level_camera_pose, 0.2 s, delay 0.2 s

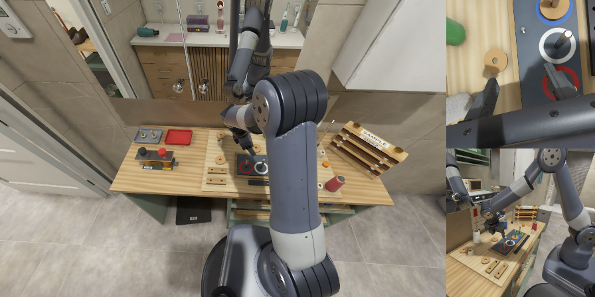R 131 614 469, 44 90 5, 12 -1 -99, 66. Base. Camera 718, 0 80 60, 100 0 0
R533654367544590505512499401066 B500500500

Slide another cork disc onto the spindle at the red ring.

R517661384547584525548499412066
